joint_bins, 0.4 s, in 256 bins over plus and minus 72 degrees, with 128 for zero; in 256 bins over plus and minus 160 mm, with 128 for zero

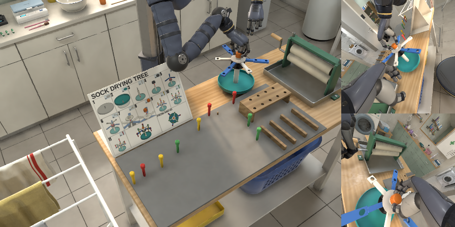R joints 27 29 -65 126 3 -94 67, 405 -61 1060, 0 0 -100, 100 3 0, 23, tips 14 27 124, 25 64 125, 6 66 125, -10 42 56, -22 42 51. L joints 21 49 -39 115 74 -66 -38, 405 159 1061, 0 0 -100, -20 98 0, 35, tips 15 -22 124, 23 -72 125, 6 -72 125, -10 -40 66, -21 -39 60. Torso joints 936. Base. Camera 685 -1386 1984, -32 63 -71, 91 41 -5

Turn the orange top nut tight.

128 129 128 129 129 130 127 67 126 113 132 130 137 131 128 136 131 128 127 128 128 128 128 128 128 128 128 128 128 128 93 128 128 128 128 128 128 128 128 128 128 128 128 128 128 128 128 128 128 128
